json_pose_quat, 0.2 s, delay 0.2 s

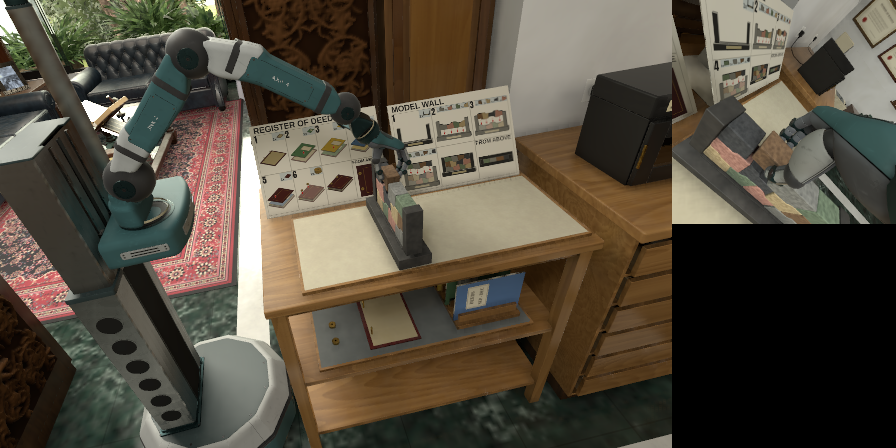R 713 -20 187, 0 -6 -100, 100 3 -1, 32, tips 16 22 125, 24 69 125, 6 68 125. Base. Camera 411 -934 733, 12 80 -59, 97 -22 -11
{"arm": {"position": [0.713, -0.020, 0.187], "rotation": [0.020, 0.694, 0.719, -0.024], "gripper": 0.032, "thumb": [0.016, 0.022, 0.125], "index": [0.024, 0.069, 0.125], "middle": [0.006, 0.068, 0.125]}, "base": [0.000, 0.000, 0.000]}

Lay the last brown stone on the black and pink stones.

{"arm": {"position": [0.713, -0.021, 0.171], "rotation": [0.020, 0.692, 0.721, -0.026], "gripper": 0.017, "thumb": [0.016, 0.032, 0.122], "index": [0.023, 0.064, 0.124], "middle": [0.007, 0.063, 0.123]}}
